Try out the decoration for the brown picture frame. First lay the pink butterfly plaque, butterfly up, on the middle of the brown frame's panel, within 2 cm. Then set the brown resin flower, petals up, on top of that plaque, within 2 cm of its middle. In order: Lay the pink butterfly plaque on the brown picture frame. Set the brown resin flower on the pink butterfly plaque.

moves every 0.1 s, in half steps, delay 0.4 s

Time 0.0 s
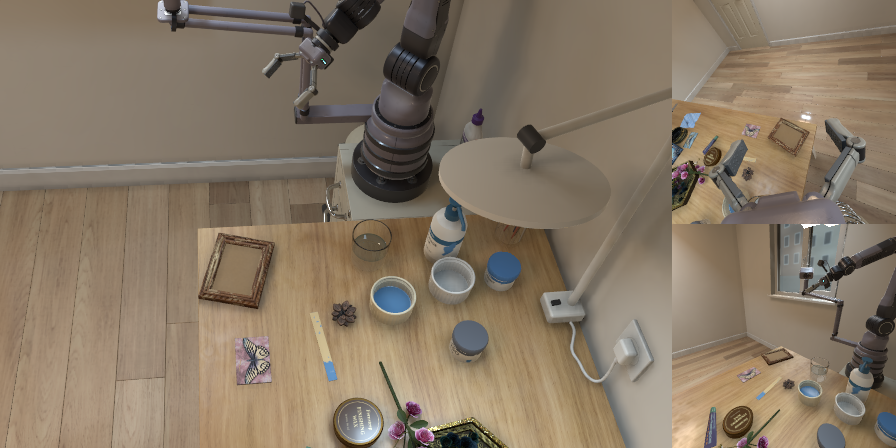C551 R492713498436558450443507582092

hold
R498512489503496500500
R496530469507488502496
R495550449510480502500
R493566434513474502496
R491574423514472501500
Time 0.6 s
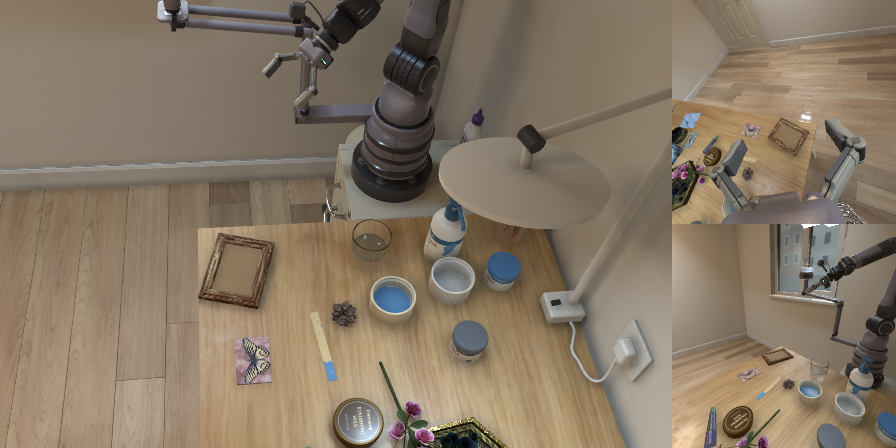C551 R492713498436558450443507582092

R490578419513470499497
R491580417509468498500
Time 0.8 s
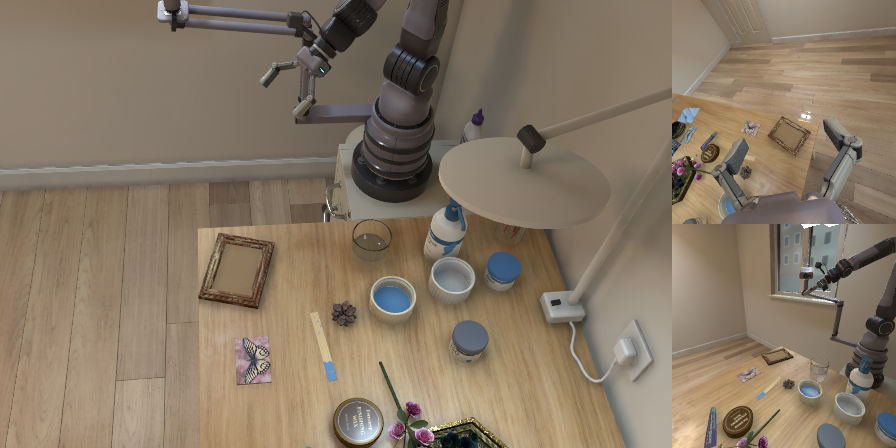C551 R492717494438559448438504579088

R491580420507466496497
R491580420507466496500
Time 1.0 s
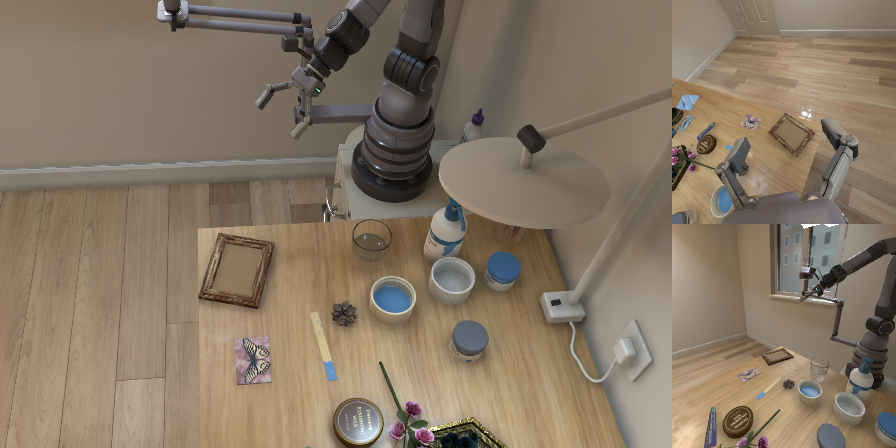C551 R491724487443561445431500572086

R490580419506468495497
R490578419505468493500
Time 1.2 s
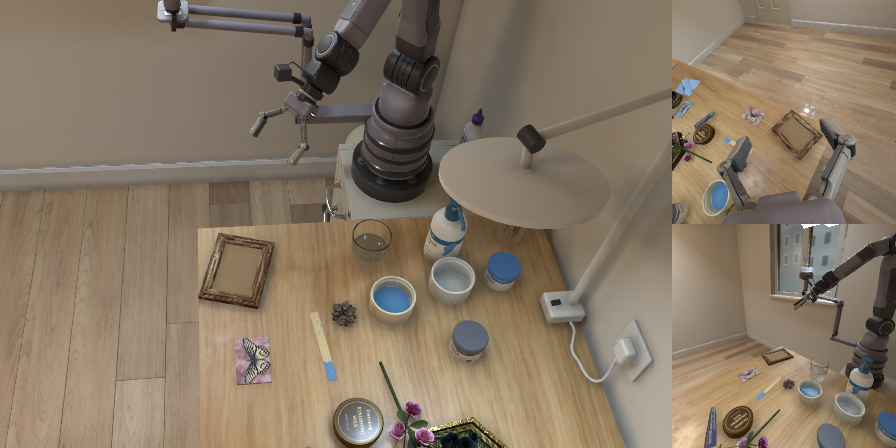C551 R490733478449564442424498564083

R491578420505466493500
R491578420505466493500
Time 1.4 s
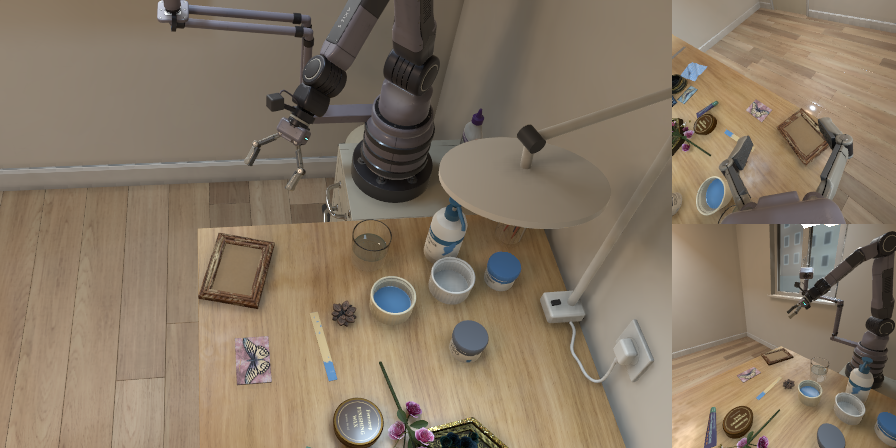C551 R489741470458566438416497554080

R490578419503466495500
R490576419503466495500
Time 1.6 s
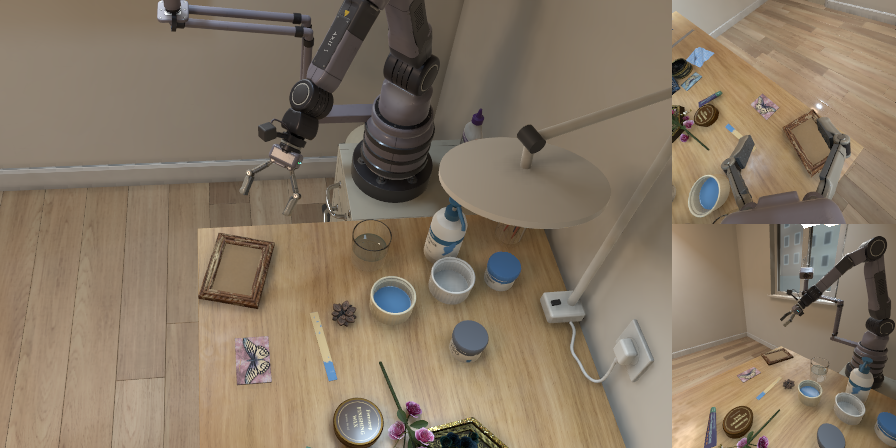C551 R488750461466568435410498544078

R490578419503466497500
R489576421502468499500
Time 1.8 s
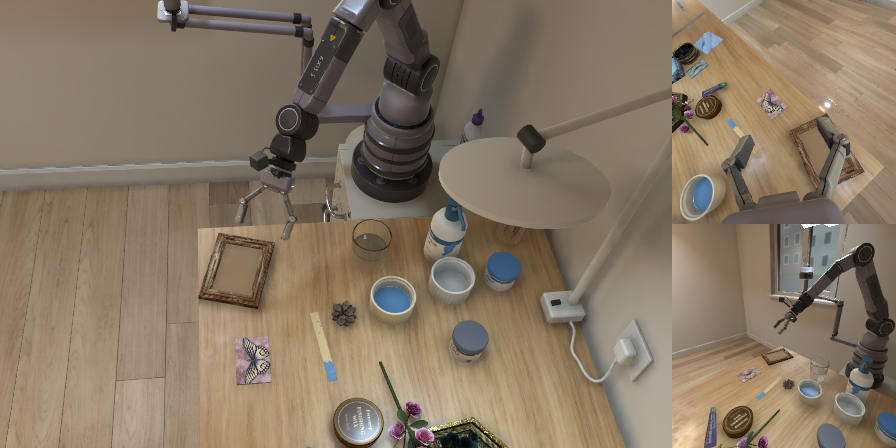C551 R487758453476570433406499533078

R491572423503468500500
R492562433501472502500
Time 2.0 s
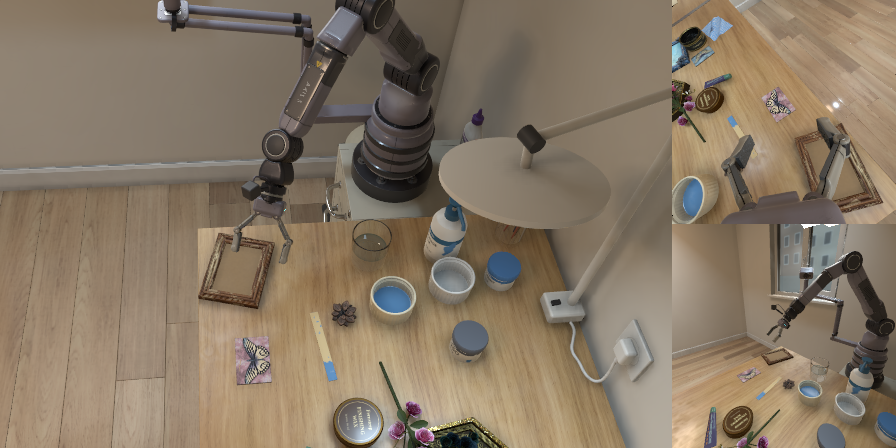C551 R486766444486572432402501521078

R494554444501476504500
R494538460500484503500
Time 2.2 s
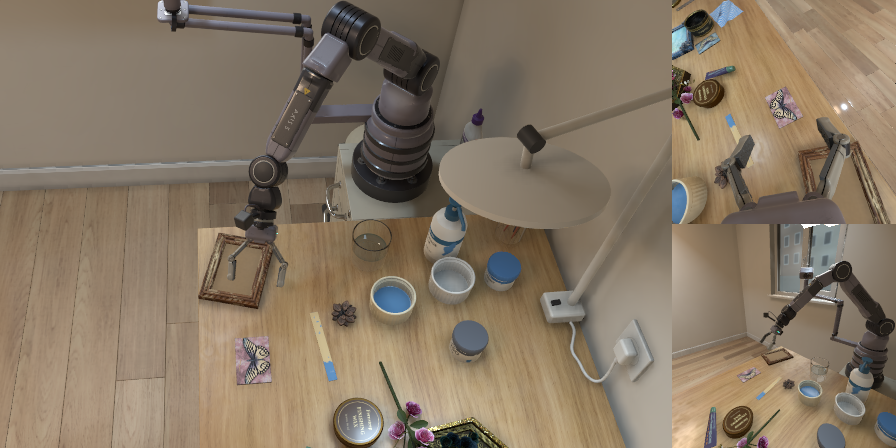C551 R486775436495573432400502509078

R496524474501490502500
R498512486501494502500
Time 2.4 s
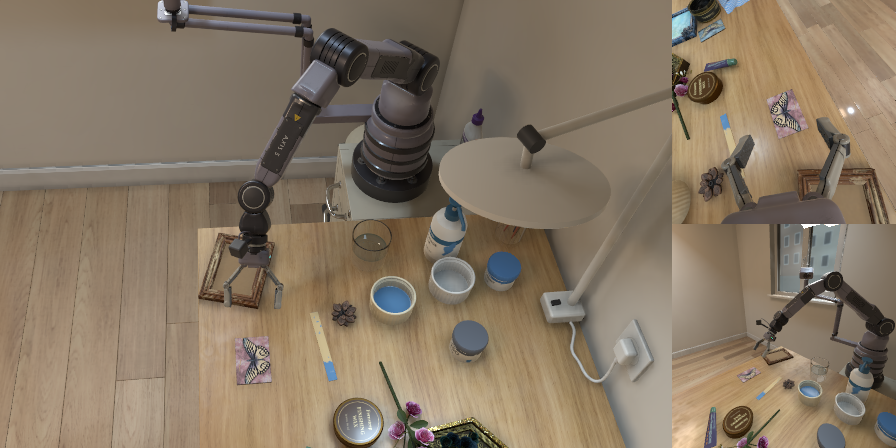C551 R485782428503574433400502498078

R501506492
hold
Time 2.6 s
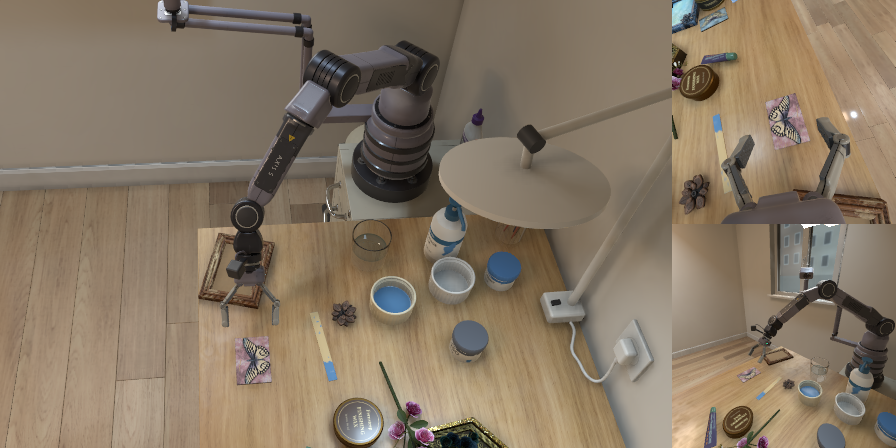C551 R484788423507574433401501490078

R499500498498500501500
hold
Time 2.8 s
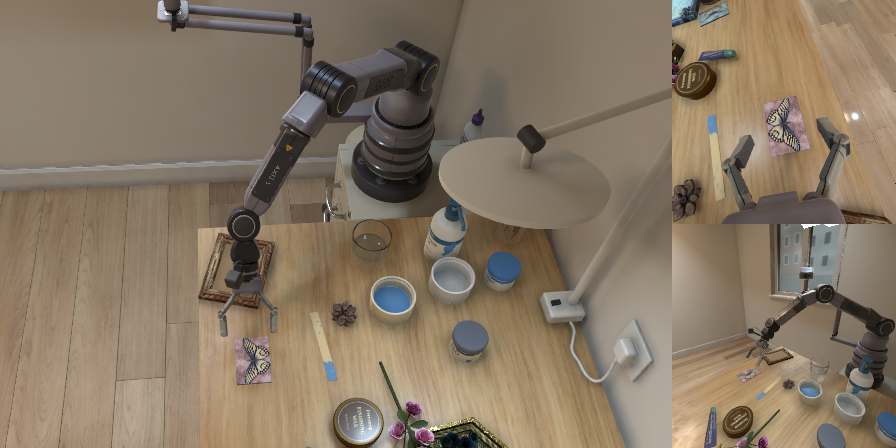C551 R484790421509575434401501487078

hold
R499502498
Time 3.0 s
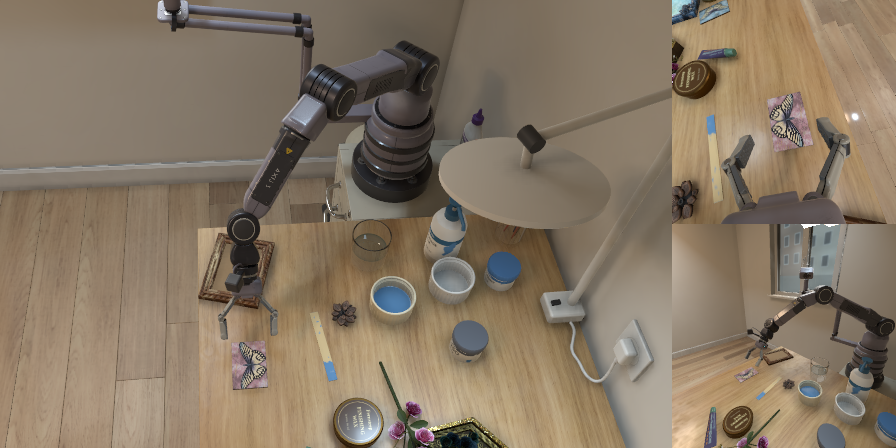C551 R484790420510575434401500486078

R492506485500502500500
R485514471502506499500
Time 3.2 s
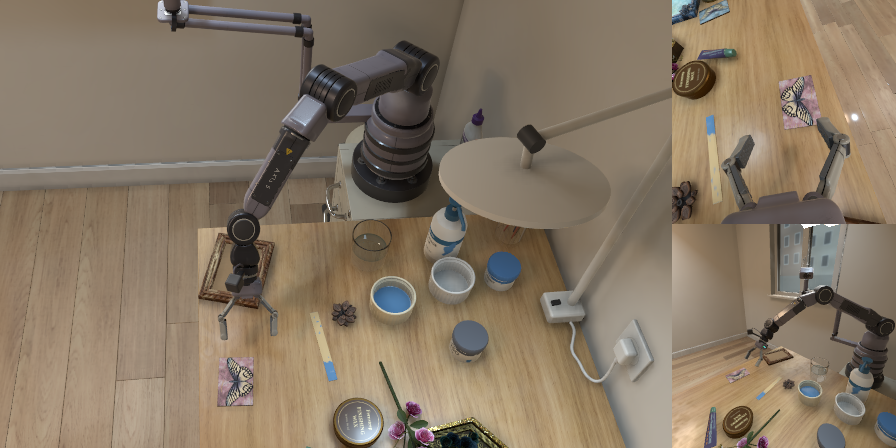C551 R484790420509574434401500486078

R477522456502508499500
R475530453500510500500
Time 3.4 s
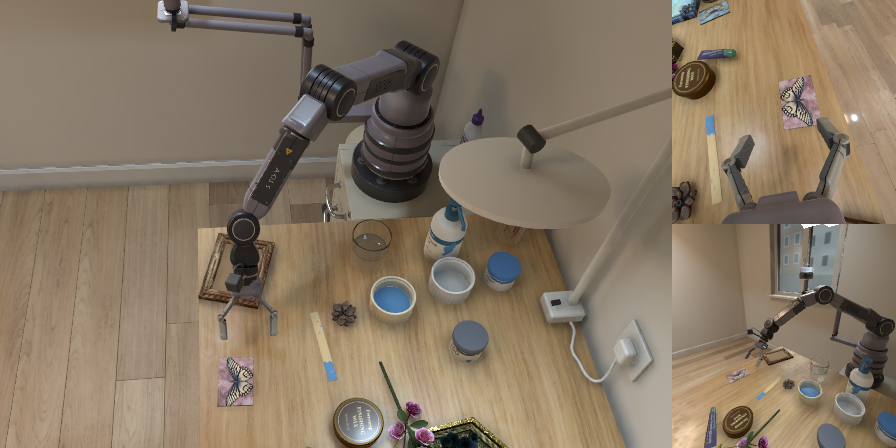C551 R484790420509574434401500486078

R481540466498508501500
R490546482
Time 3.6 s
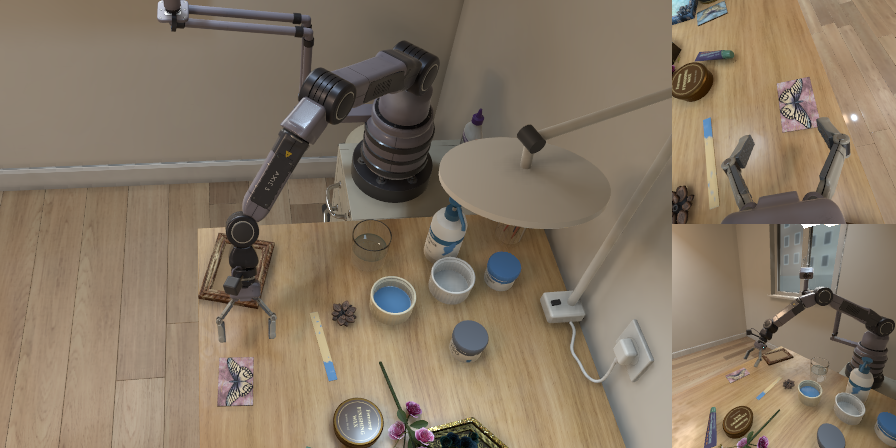C551 R483791418509574434401500487078

R498538494
R500524497
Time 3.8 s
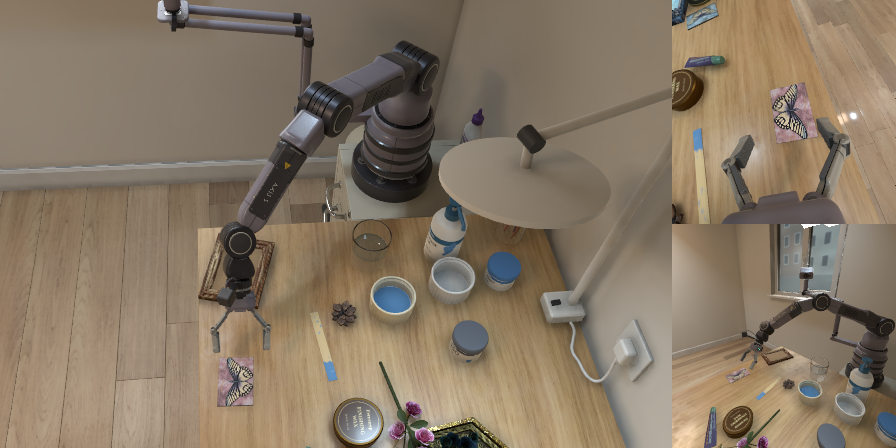C551 R480794413507575434400500490078

R500512500
hold
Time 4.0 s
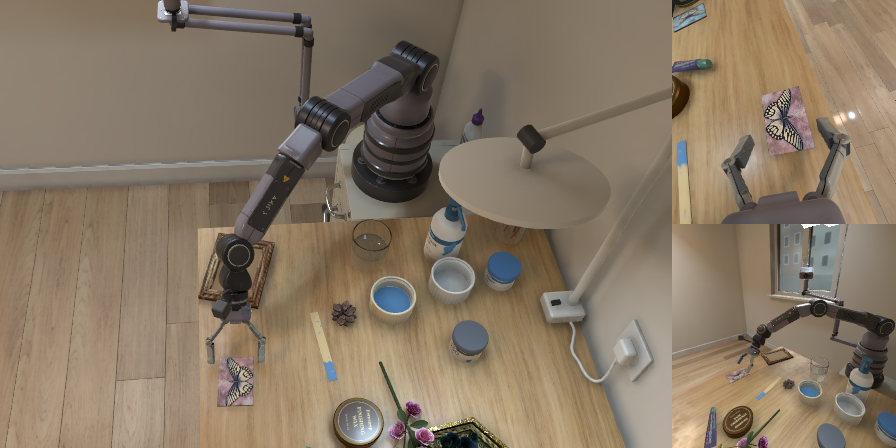C551 R478798410505575434400500493078

hold
hold
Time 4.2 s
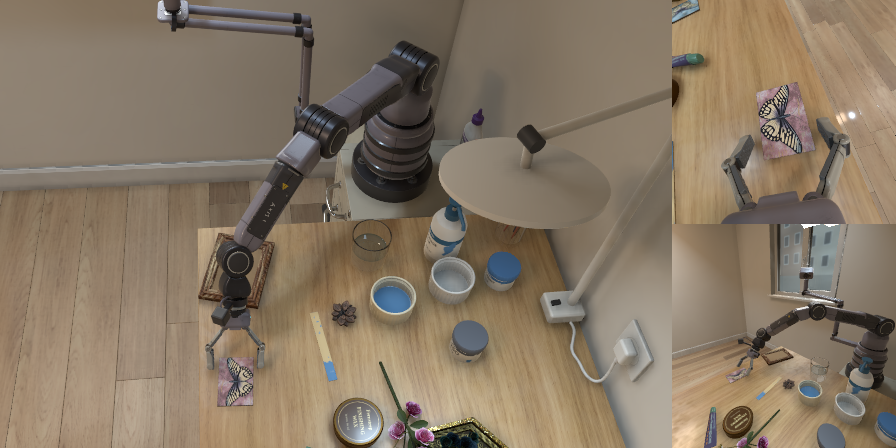C551 R478802410505574433400500493078

R500500500500500500460
R500500500500500500460
